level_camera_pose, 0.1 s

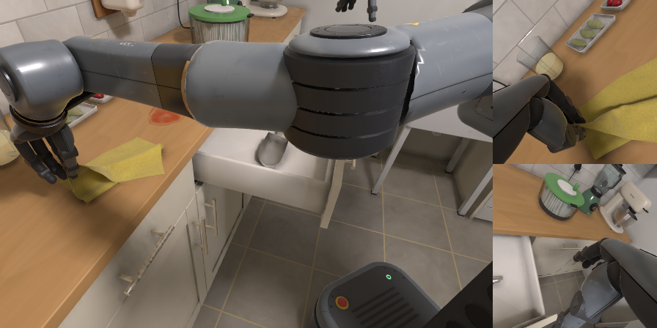R 308 177 875, 0 100 0, -44 0 90, 96, tips 17 -13 122, 29 106 124, 6 107 125, -18 107 121. L -313 354 396, 8 100 -5, 86 -9 -51, 0, tips 16 -33 122, 23 -46 123, 6 -45 123, -13 -47 121. Camera 570, 2 64 77, 100 -3 0
R577544469500600500456500590096t500500500i500500500m500500500r500500500 L422588349508600495586491449000t500500500i500500500m500500500r500500500

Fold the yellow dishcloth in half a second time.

L425587347509600495585490449000t502493498i500504499r500499500
